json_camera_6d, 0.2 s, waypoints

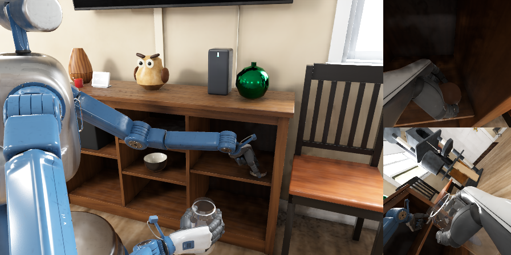R 57 325 1055, 33 -33 88, 94 11 -31, 63, tips 22 18 176, 30 107 177, 6 98 177, -18 101 172, -38 133 153. L 334 210 1393, 56 81 20, -16 34 -93, 52, tips 22 -16 176, 21 -114 178, 9 -64 89, -14 -61 79, -31 -59 72. Camera 1130, -1 -94 -34
{"right": {"position": [0.057, 0.325, 1.055], "rotation": [-0.010, -0.936, -0.351, 0.943, 0.108, -0.315], "gripper": 0.063, "thumb": [0.022, 0.018, 0.176], "index": [0.030, 0.107, 0.177], "middle": [0.006, 0.098, 0.177], "ring": [-0.018, 0.101, 0.172], "little": [-0.038, 0.133, 0.153]}, "left": {"position": [0.334, 0.210, 1.393], "rotation": [0.814, -0.486, -0.319, -0.160, 0.340, -0.927], "gripper": 0.052, "thumb": [0.022, -0.016, 0.176], "index": [0.021, -0.114, 0.178], "middle": [0.009, -0.064, 0.089], "ring": [-0.014, -0.061, 0.079], "little": [-0.031, -0.059, 0.072]}}

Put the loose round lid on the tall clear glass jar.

{"right": {"position": [0.057, 0.325, 1.055], "rotation": [-0.007, -0.938, -0.347, 0.943, 0.109, -0.315], "gripper": 0.048, "thumb": [0.023, 0.040, 0.174], "index": [0.030, 0.094, 0.176], "middle": [0.006, 0.096, 0.176], "ring": [-0.017, 0.098, 0.171], "little": [-0.038, 0.135, 0.151]}, "left": {"position": [0.317, 0.204, 1.367], "rotation": [0.810, -0.474, -0.346, -0.195, 0.339, -0.920], "gripper": 0.037, "thumb": [0.023, -0.045, 0.173], "index": [0.024, -0.084, 0.173], "middle": [0.009, -0.063, 0.090], "ring": [-0.014, -0.062, 0.079], "little": [-0.031, -0.059, 0.072]}}
